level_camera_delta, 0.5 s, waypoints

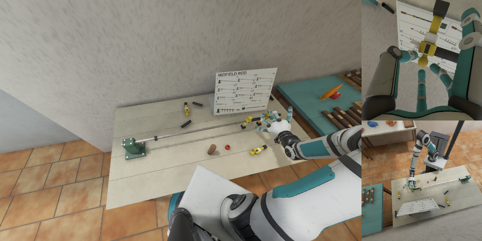R 531 592 422, 3 25 97, -80 -57 18, 37, tips 0 -27 146, 100 -32 139, 16 22 146, -15 20 146, -101 -33 138. Base. Camera 1564, 0 84 55, 100 0 0

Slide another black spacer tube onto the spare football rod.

R492491471500500500503t500499501i512496490m501501500r499501500l489496491 B500500500
